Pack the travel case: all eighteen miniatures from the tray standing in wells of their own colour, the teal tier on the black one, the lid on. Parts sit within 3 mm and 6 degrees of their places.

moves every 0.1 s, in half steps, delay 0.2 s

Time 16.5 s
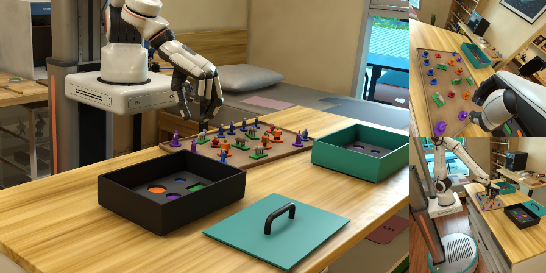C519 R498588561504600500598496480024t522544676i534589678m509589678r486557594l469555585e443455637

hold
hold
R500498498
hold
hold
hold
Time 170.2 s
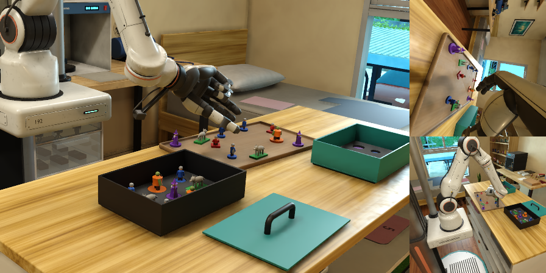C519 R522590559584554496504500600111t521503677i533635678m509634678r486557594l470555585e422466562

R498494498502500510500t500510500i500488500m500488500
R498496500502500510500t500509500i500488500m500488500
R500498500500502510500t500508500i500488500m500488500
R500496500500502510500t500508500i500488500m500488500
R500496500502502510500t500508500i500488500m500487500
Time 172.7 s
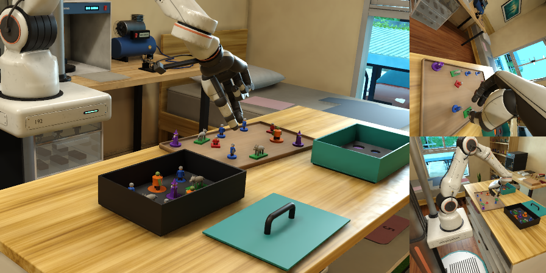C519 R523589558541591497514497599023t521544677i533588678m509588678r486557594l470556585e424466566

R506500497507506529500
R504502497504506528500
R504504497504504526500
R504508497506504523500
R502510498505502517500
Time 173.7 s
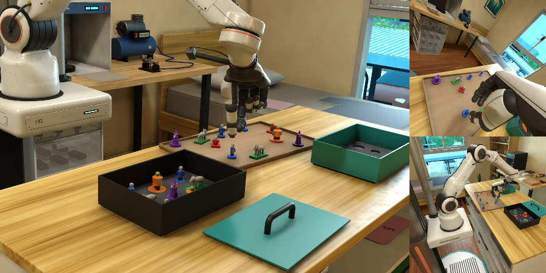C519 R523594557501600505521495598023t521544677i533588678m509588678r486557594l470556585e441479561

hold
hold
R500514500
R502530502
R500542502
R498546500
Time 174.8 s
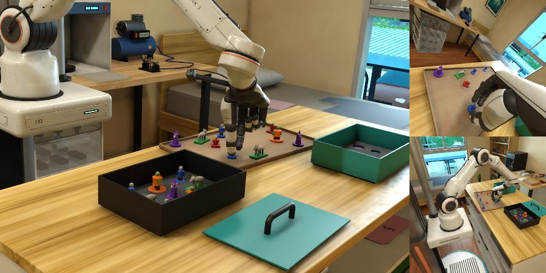C519 R524606557501600505521495598023t521544677i533588678m509588678r486557594l470556585e445484558

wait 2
Rt500503500i500498500m500498500
Rt500505500i500495500m500495500
Rt500505500
Rt500505500i500495500m500495500
Rt500505500i500495500m500495500
Rt500504500i500495500m500495500
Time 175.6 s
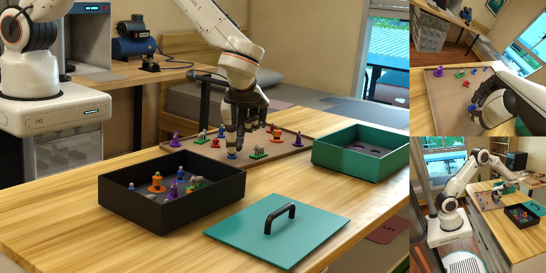C519 R524606558501600505521495598015t521548677i533584678m509584678r486557594l470556585e445484558

Rt500505500i500495500m500495500
Rt500500499i500499500m500495500
Rt500499500m500495500
Rt500504499i500497499m500499499
Rt501510498i499495499m500500499r500500496l500500497
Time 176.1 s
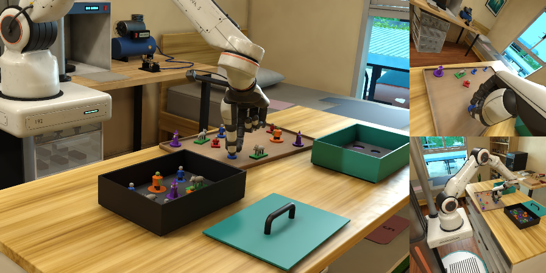C519 R524606558501600505521495598004t521553677i534579679m509578678r486557594l470556585e445484558

Rt500507498i500497499m500501499l501500496
R498496500t500506498i499497499m500499499r500500496
R498482500m499497499r500500496l501501496
R498464498r500500496
R495452491500502500500r500501496l500501497
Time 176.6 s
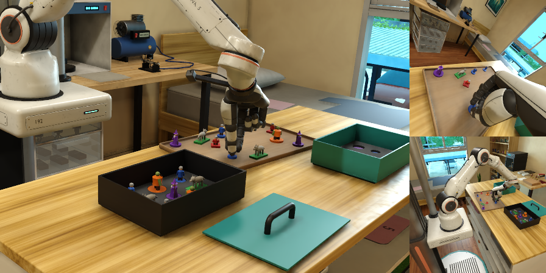C519 R524606558501600505521495598003t521554676i534578678m509578678r486557590l470556581e445484558

R493448479500506500500m500498499r500501497l500501497
R487452453500514500500i499496499r500501497
R483462430500520500500
R478472412500526500500r499502498l500501499
R477480404500530500500
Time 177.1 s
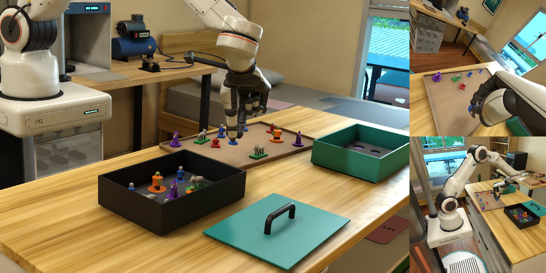C519 R523595552502600504526496596002t521554676i534578678m508577678r486558584l470557576e440479558

R477484402500530500500t501506498m500497498r499502498l500501499
R479484404500528500500t501507498i499496498r500501498l500500498
R479482402498528500500r500501498l500501498
R476482400498528500500r500501498
R477484402498530500500
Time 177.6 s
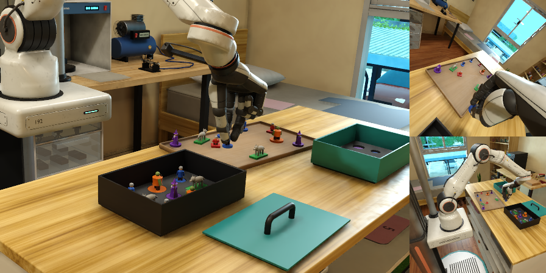C519 R517589527503600505551494586002t521555676i534578678m509577677r486560582l469559574e432478550

R479486406498528500500
R481490416498526500500
R485498427498522500500
R488506451498514500500
R493512471498508500500
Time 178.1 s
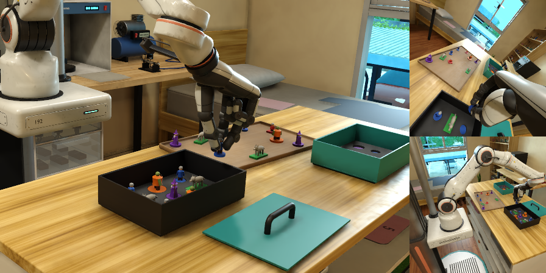C519 R511585501503600504572495569001t521555676i534578678m509577677r486561580l469560573e427479541

R496510488
R498502498498502498500
hold
R498496502498500500500
hold
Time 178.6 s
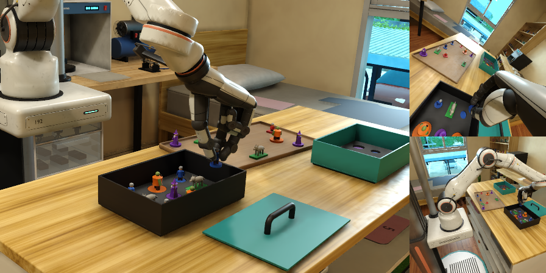C519 R510588493504600503577495563001t521555676i534578678m509577677r486561580l469560573e426481538

hold
R498514500502500498500
R498530500501500496500
R498546500501500496500
R498550500501500496500
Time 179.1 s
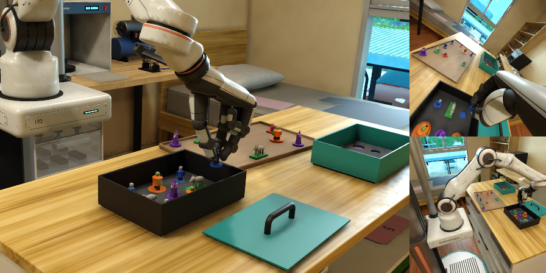C519 R510588493504600503577495563001t521555676i534578678m509577677r486561580l469560573e426481538

R498544500
R498536500
R498524502
R498516502
R498512500
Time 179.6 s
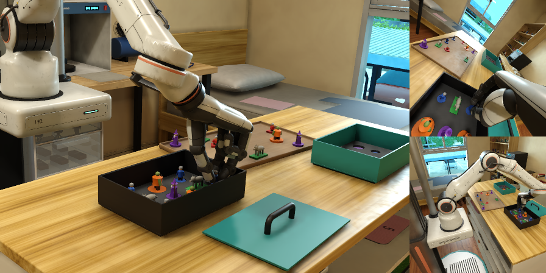C519 R510601493507600504577492563001t521555676i534578678m509577677r486561580l469560573e428486534

R498512500t500506498i499495498r500501499l501500499
hold
hold
hold
Rt500503499i499498499m500499499
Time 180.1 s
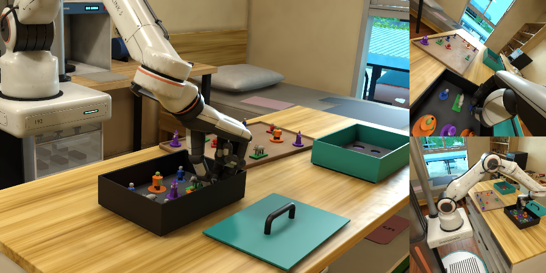C519 R510605493507600504577492563001t521555676i534577678m509577677r486561580l469560572e429488533

Rt501500500i500501500m500500501
Rt500499500m500501500
Rt500498500i500501500m500502500
Rt500498500i500502500m500503500
Rt500497500i500503500m500503500
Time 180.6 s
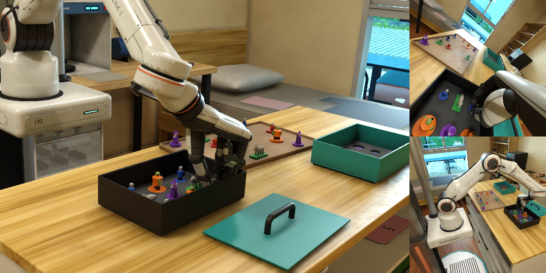C519 R510605493507600504577492563004t521553676i534579678m509578678r486561579l469560572e429488533

Rm500503500
Ri500502500r500499502l500499502
R498490500i500502500m500502500r500497508l501497508
R498474500r500498506l500498505
R500456502r500498509l501496505
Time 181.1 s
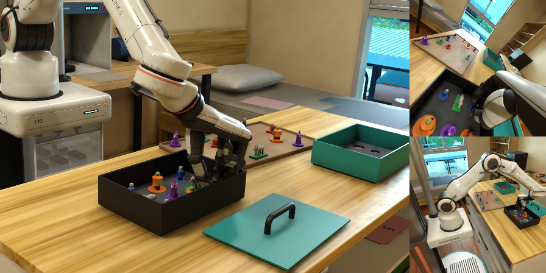C519 R510605493507600504577492563011t521550676i534582678m509582677r486561581l469559573e429488533

R501444504r500498507l501498504
R512444510502500500500m500501500r500499506
R532454521503500495500
R552470534507498493500r500500502l501500502
R570478544509498491500
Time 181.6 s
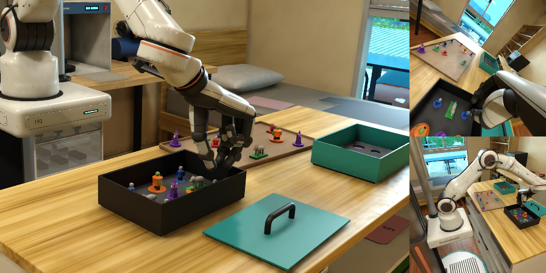C519 R512592494508600505577491563012t521550676i534583678m509583677r486557592l470555582e427483537

R579486551509500491500t500499500l500500502
R581492554510500488500l500501502
R581494552510500488500l500501501
R581496550510500488500
R581494552510500486500
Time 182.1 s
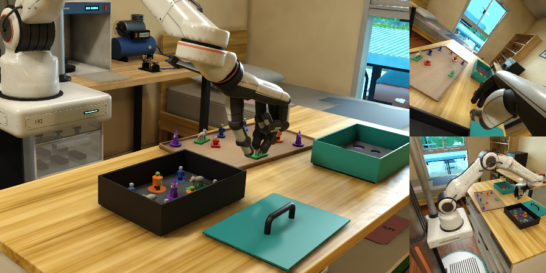C519 R533588507516598513575480563013t521549676i534583678m509584677r486557594l470555584e434486539

R579496553510500486500
R581494552510500486500
R581496552510500488500
R581496552510500488500
R581496552508500487500
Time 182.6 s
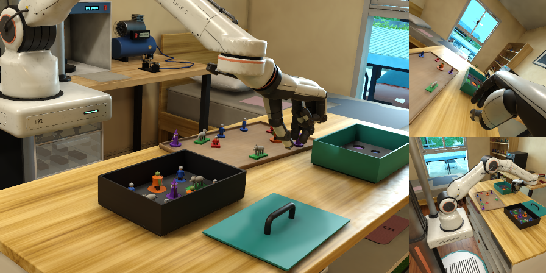C519 R557587522525594522572467561013t521549676i534583678m509584677r486557594l470555584e444495541

R581496550508500487500
R581498550510500486500
R576502549510500486500
R565504543508502489500
R552508532507502491500
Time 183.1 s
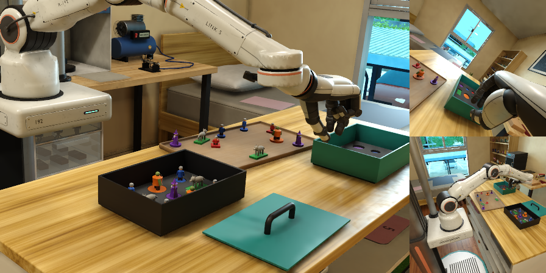C519 R581586536534589530567455559013t521549676i534583678m509584677r486557594l470555584e455509545

R533514519505502493500
R518514509503502493500
hold
hold
hold
